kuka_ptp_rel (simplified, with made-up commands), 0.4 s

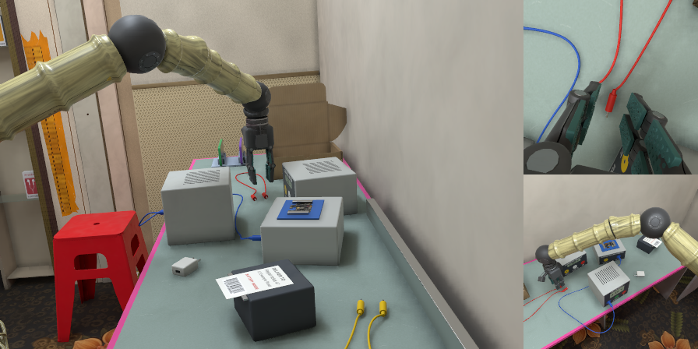R joints 115 5 42 65 -43 -66 141, 918 18 825, 0 0 -100, 98 -22 -1, 37. Torso joints 485. Base. Camera 316 -1342 1244, 39 88 -27, 90 -42 -8

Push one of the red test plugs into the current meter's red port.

PTP_REL {A1 -2.49, A2 -0.13, A3 -0.12, A4 -0.23, A5 -1.98, A6 2.15, A7 -0.30}
GRIP(27.4)
